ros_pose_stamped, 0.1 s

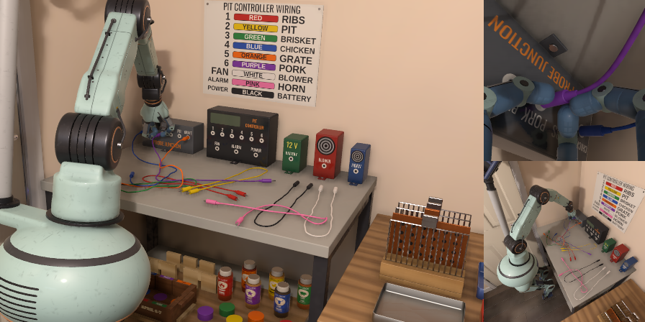R 599 255 59, 43 19 -88, -40 92 1, 9, tips 0 -18 138, 10 8 129, -3 5 129. Base. Camera -882 -749 529, 87 39 -30, 42 -91 4
pose: {position: {x: 0.5992, y: 0.2552, z: 0.0587}, orientation: {x: -0.196, y: 0.951, z: 0.053, w: 0.235}}
gripper: {position: 0.0090}
thumb: {thumb_x: 0.0000, thumb_y: -0.0183, thumb_z: 0.1379}
index: {index_x: 0.0099, index_y: 0.0083, index_z: 0.1289}
middle: {middle_x: -0.0030, middle_y: 0.0054, middle_z: 0.1285}
base: {forward: 0.0000, left: 0.0000, turn_left: 0.000}

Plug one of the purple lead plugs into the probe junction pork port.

pose: {position: {x: 0.6114, y: 0.2590, z: 0.0632}, orientation: {x: -0.202, y: 0.947, z: 0.053, w: 0.243}}
gripper: {position: 0.0000}
thumb: {thumb_x: 0.0000, thumb_y: 0.0003, thumb_z: 0.1235}
index: {index_x: 0.0002, index_y: 0.0003, index_z: 0.1226}
middle: {middle_x: 0.0041, middle_y: -0.0026, middle_z: 0.1214}
base: {forward: -0.0001, left: 0.0000, turn_left: 0.000}
